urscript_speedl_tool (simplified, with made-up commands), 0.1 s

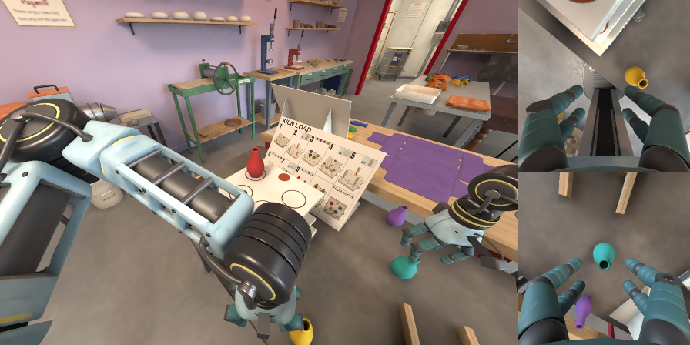R 416 425 211, -1 100 0, -100 -1 10, 56, tips 18 -37 131, 19 36 131, -19 36 131, -19 -36 131. L 8 384 84, -1 100 0, 100 1 -10, 55, tips 18 35 131, 19 -36 131, -19 -36 131, -19 36 131. Base. Camera 554, 0 63 77, 100 0 0

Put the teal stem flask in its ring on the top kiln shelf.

right: speedl(in_tool([0.000, 0.000, 0.000, 0.00, 0.00, 0.00]), a=5)
right: rq_move(126)
right: set_thumb([0.000, 0.000, 0.000])
right: set_index([0.000, 0.000, 0.000])
right: set_middle([0.000, 0.000, 0.000])
right: set_ring([0.000, 0.000, 0.000])
left: speedl(in_tool([0.000, 0.000, 0.000, 0.00, 0.00, 0.00]), a=5)
left: rq_move(129)
left: set_thumb([0.000, 0.000, 0.000])
left: set_index([0.000, 0.000, 0.000])
left: set_middle([0.000, 0.000, 0.000])
left: set_ring([0.000, 0.000, 0.000])
set_base([0.000, 0.000, 0.00])
